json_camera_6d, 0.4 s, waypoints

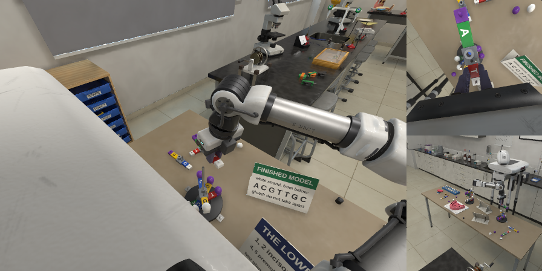R 32 61 524, -10 62 78, 84 -37 41, 21. Base. Head 44 43. Camera 659, 0 -73 -68
{"arm": {"position": [0.032, 0.061, 0.524], "rotation": [-0.539, -0.690, 0.484, 0.836, -0.368, 0.407], "gripper": 0.021}, "base": [0.000, 0.000, 0.000], "head": [0.765, 0.750]}

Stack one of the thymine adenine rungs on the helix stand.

{"arm": {"position": [0.015, 0.099, 0.479], "rotation": [-0.711, -0.594, 0.376, 0.690, -0.486, 0.537], "gripper": 0.001}, "base": [0.000, 0.000, 0.000], "head": [0.765, 0.750]}
